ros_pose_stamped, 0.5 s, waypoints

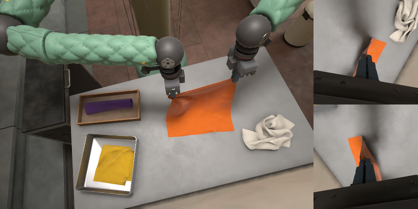R 760 -49 215, 18 0 -98, -97 13 -18, 3. L 758 198 214, 18 1 -98, 98 1 18, 2. Base. Camera 1028 -108 830, -36 -2 -93, 21 97 -10
right_pose: {position: {x: 0.7595, y: -0.0494, z: 0.2146}, orientation: {x: -0.656, y: 0.750, z: -0.059, w: 0.069}}
right_gripper: {position: 0.0028}
left_pose: {position: {x: 0.7577, y: 0.1983, z: 0.2141}, orientation: {x: 0.701, y: 0.707, z: 0.066, w: 0.062}}
left_gripper: {position: 0.0019}
base: {forward: 0.0000, left: 0.0000, turn_left: 0.000}

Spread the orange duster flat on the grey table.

right_pose: {position: {x: 0.7049, y: -0.0415, z: 0.1721}, orientation: {x: -0.661, y: 0.741, z: -0.079, w: 0.089}}
right_gripper: {position: 0.0057}
left_pose: {position: {x: 0.7026, y: 0.2069, z: 0.1728}, orientation: {x: 0.699, y: 0.705, z: 0.089, w: 0.085}}
left_gripper: {position: 0.0000}
base: {forward: 0.0000, left: 0.0001, turn_left: 0.000}
